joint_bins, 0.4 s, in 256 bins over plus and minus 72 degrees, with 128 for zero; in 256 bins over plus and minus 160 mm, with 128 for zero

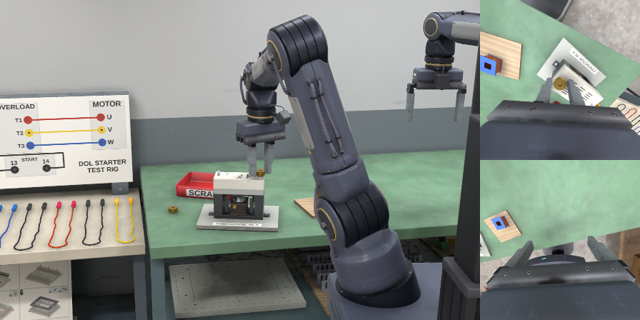R joints -40 25 -15 73 -12 91 27, 450 -76 238, 0 0 -100, 0 -100 0, 110. L joints 17 1 3 104 -20 71 -161, 358 364 131, 0 0 -100, -46 89 0, 31. Torso joints 437. Base. Camera -1059 454 577, 96 -3 -29, -3 -100 0

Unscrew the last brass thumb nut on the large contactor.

128 128 128 128 128 128 128 255 128 128 128 128 128 128 120 0 128 128 128 128
